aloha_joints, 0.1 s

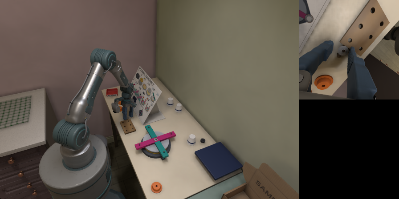R joints -58 48 103 0 43 -69, 289 414 26, -13 -20 -97, -79 -57 23, 44. Torso joints 212. Base. Camera 296 -671 1022, 13 78 -61, 99 -16 0
[-1.011, 0.845, 1.795, 0.006, 0.742, -1.206, 0.49, 0.212, 0.000, 0.000, 0.000]

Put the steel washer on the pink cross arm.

[-1.010, 0.852, 1.787, 0.006, 0.742, -1.206, 0.45, 0.212, 0.000, 0.000, 0.000]
